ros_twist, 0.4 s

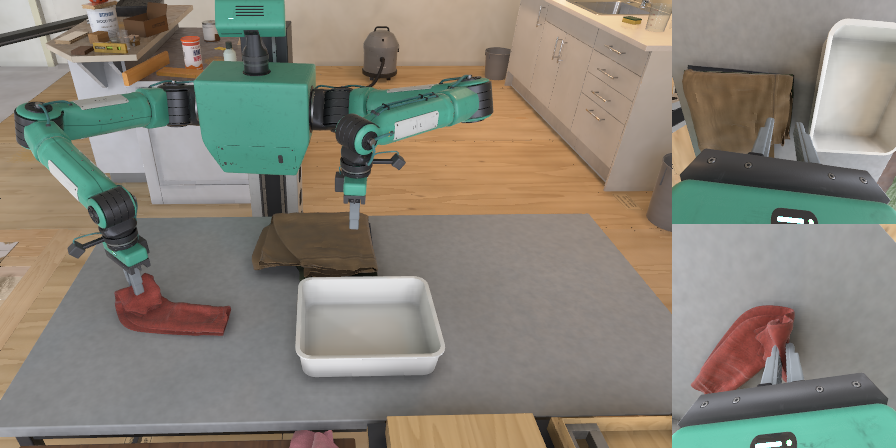R 659 -174 55, 3 4 -100, -62 -78 -5, 8. L 527 310 182, 0 0 -100, 100 0 0, 29. Base. Camera 1509 338 815, -83 -6 -55, -8 100 1

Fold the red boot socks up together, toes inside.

right_twist: {linear: {x: 0.020, y: 0.043, z: 0.030}, angular: {x: -0.27, y: 0.17, z: 0.30}}
right_gripper: {position: 0.006}
left_twist: {linear: {x: 0.000, y: 0.001, z: 0.000}, angular: {x: 0.00, y: 0.00, z: 0.00}}
left_gripper: {position: 0.029}
cmd_vel: {linear: {x: 0.000, y: 0.000}, angular: {z: 0.000}}
